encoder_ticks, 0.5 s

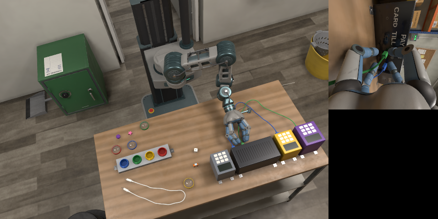R joints -6 -66 65 123 73 -19 137, 618 243 825, 95 1 -31, 23 -70 67, 41, tips 0 -30 157, 30 0 157, 0 30 157, -34 0 158. Torso joints 555. Base. Camera 1169 -155 2186, -53 4 -84, 26 96 -12
1979,1291,2792,3443,2884,1829,3609,41,0,-30,157,30,0,157,0,30,157,-34,0,158,555,0,0,2048

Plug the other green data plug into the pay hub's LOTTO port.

1974,1268,2780,3472,2887,1851,3635,41,0,-30,157,30,0,157,0,29,158,-32,0,157,555,0,0,2048
